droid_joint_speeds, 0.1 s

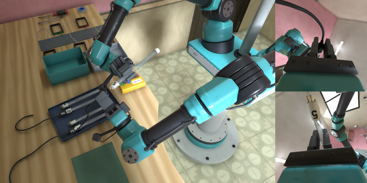R joints -5 57 78 101 91 -25, 680 42 285, 3 88 47, -34 45 -82, 13. L joints 4 64 62 108 88 -23, 796 67 250, 28 -80 53, 17 59 79, 19. Camera 907 518 811, -31 -57 -76, -87 49 0

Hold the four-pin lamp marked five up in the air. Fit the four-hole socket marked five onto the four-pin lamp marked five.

[0.00, 0.00, 0.00, 0.00, 0.00, 0.00, 1.00, 0.01, -0.04, 0.17, 0.07, 0.06, -0.08, 1.00]
